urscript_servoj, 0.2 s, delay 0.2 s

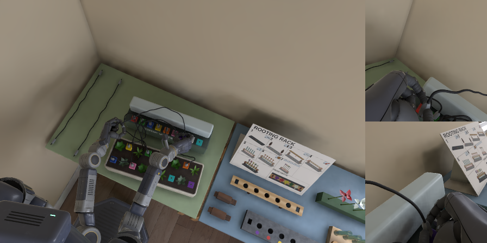R joints -27 21 25 80 -41 -44 96, 656 -199 136, 72 27 -64, 40 -91 8, 1, tips 19 35 105, 19 57 108, 7 45 62, -10 43 56, -22 42 51. L joints -93 55 103 114 -14 -34 29, 533 60 243, 67 -56 -48, -64 -76 0, 2, tips 19 -34 106, 19 -57 107, 7 -45 62, -10 -43 56, -22 -42 51. Torso joints 627. Base. Camera 200 -272 1477, 36 7 -93, 40 -91 8
servoj([-0.4643, 0.3720, 0.4308, 1.3944, -0.7095, -0.7638, 1.6724]) # right
rq_move(252) # right
set_thumb([0.019, 0.035, 0.105]) # right
set_index([0.019, 0.057, 0.108]) # right
set_middle([0.007, 0.045, 0.062]) # right
set_ring([-0.010, 0.043, 0.056]) # right
set_little([-0.022, 0.042, 0.051]) # right
servoj([-1.6271, 0.9589, 1.7927, 1.9824, -0.2451, -0.5971, 0.5024]) # left
rq_move(250) # left
set_thumb([0.019, -0.034, 0.106]) # left
set_index([0.019, -0.057, 0.107]) # left
set_middle([0.007, -0.045, 0.062]) # left
set_ring([-0.010, -0.043, 0.056]) # left
set_little([-0.022, -0.042, 0.051]) # left
set_torso([0.627])
set_base([0.000, 0.000, 0.0000])

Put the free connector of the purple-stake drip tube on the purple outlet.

servoj([-0.4626, 0.3968, 0.4377, 1.3836, -0.6680, -0.8283, 1.6536]) # right
rq_move(255) # right
set_thumb([0.020, 0.053, 0.095]) # right
set_index([0.024, 0.035, 0.092]) # right
set_middle([0.007, 0.044, 0.063]) # right
set_ring([-0.010, 0.043, 0.055]) # right
set_little([-0.021, 0.041, 0.052]) # right
servoj([-1.6247, 0.9584, 1.7916, 1.9817, -0.2448, -0.5986, 0.5022]) # left
rq_move(255) # left
set_thumb([0.020, -0.041, 0.103]) # left
set_index([0.020, -0.050, 0.102]) # left
set_ring([-0.011, -0.043, 0.055]) # left
set_little([-0.021, -0.042, 0.051]) # left
set_base([0.000, 0.000, -0.0001])
